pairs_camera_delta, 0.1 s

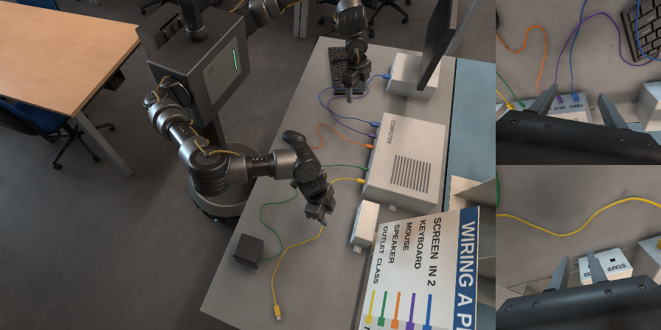R 252 167 958, 40 61 68, 47 -77 42, 33. L 423 -276 1156, 26 66 71, 75 -60 28, 75. Base. Camera 1868, -10 -52 -85

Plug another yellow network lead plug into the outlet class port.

R: position x=-37 y=+41 z=-21 rotation rx=+0.8 ry=+5.2 rz=+9.5 | L: position x=+0 y=+0 z=+0 | base forward=+0 left=+0 turn_left=+0.0
